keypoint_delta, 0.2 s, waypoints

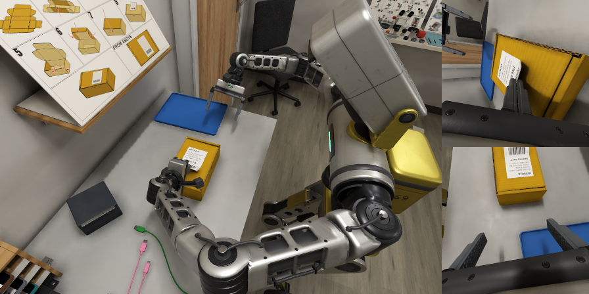R 33 635 737, -28 81 -52, -95 -18 24, 110. L -86 677 489, 24 57 79, -18 82 -54, 0. Base. Camera 770, 3 75 66, 100 -5 0

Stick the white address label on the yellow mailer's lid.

R499500500 L499495499499514491503491507 B499500500
